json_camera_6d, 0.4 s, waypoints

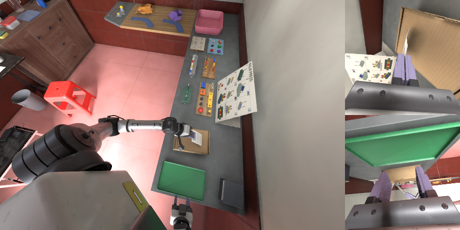R 47 447 601, 9 -22 97, -99 -13 6, 50. L 118 123 701, 76 38 53, -64 24 73, 0. Base. Camera 1630, 0 -43 -90
{"right": {"position": [0.047, 0.447, 0.601], "rotation": [-0.112, 0.968, 0.225, -0.990, -0.129, 0.062], "gripper": 0.050}, "left": {"position": [0.118, 0.123, 0.701], "rotation": [-0.151, 0.893, -0.425, -0.636, 0.241, 0.733], "gripper": 0.000}, "base": [0.000, 0.000, 0.000]}

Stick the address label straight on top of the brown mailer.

{"right": {"position": [0.047, 0.447, 0.601], "rotation": [-0.112, 0.968, 0.225, -0.990, -0.130, 0.063], "gripper": 0.050}, "left": {"position": [0.091, 0.134, 0.734], "rotation": [-0.151, 0.892, -0.425, -0.637, 0.241, 0.732], "gripper": 0.000}, "base": [0.000, 0.000, 0.000]}
